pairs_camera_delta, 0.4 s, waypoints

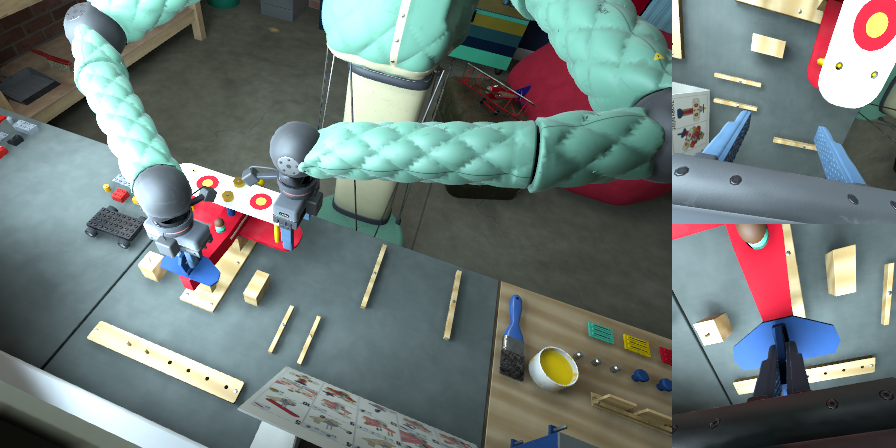R -306 75 787, -10 62 78, 94 32 -14, 7. L -79 9 766, -8 62 78, 34 -72 60, 74. Base. Camera 854, 9 -62 -78

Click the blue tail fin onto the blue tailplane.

R: position x=-1 y=+1 z=+1 rotation rx=+0.1 ry=+0.1 rz=-0.1 grip=+17 | L: position x=+0 y=+0 z=+0 | base forward=+0 left=+0 turn_left=+0.0
